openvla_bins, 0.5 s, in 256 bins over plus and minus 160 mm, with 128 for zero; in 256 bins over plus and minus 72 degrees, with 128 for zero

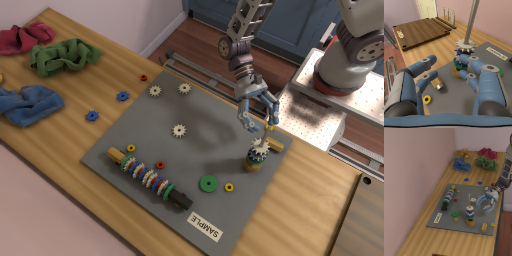R 213 -12 797, 34 94 -5, -93 33 -15, 42, tips 18 -29 147, 18 29 147, -18 31 147, -18 -30 147. Base. Camera 853, -4 -47 -88

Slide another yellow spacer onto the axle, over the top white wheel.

166 120 193 127 114 101 53 128 132 126 128 121 126 128 121 126 128 135 126 128 128 128
